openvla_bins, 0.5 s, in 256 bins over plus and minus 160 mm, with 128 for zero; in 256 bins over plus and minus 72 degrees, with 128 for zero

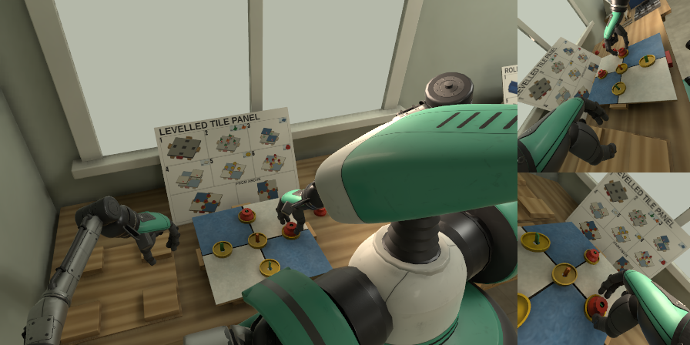R 88 143 999, 0 80 60, -55 -50 67, 36, tips 15 21 124, 24 72 125, 6 73 126, -10 40 66, -21 39 59. L -229 189 865, -1 80 60, -59 49 -65, 42, tips 15 -18 125, 23 -75 126, 7 -75 125, -10 -40 66, -21 -40 59. Base. Camera 798, 0 -80 -60

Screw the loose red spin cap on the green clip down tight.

128 129 130 128 132 131 53 128 133 128 128 121 128 128 119 128 128 128 128 128 128 128 128 128 128 128 128 128 112 128 128 128 128 128 128 128 128 128 128 128 128 128 128 128 128 128 128
